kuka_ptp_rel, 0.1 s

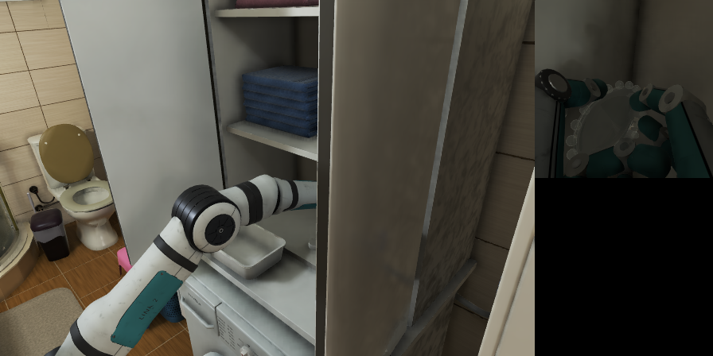R joints 7 46 63 54 40 -5, 897 32 67, 66 44 -61, 70 -65 28, 52, tips 0 -38 146, 22 -7 146, 13 19 147, -23 34 147, 20 7 93. Torso joints 546. Camera 49 -522 660, 60 67 -44, 72 -69 -5

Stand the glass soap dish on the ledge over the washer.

PTP_REL {A1 0.72, A2 -3.44, A3 5.41, A4 2.77, A5 -0.54, A6 -3.77}
GRIP(37.5)
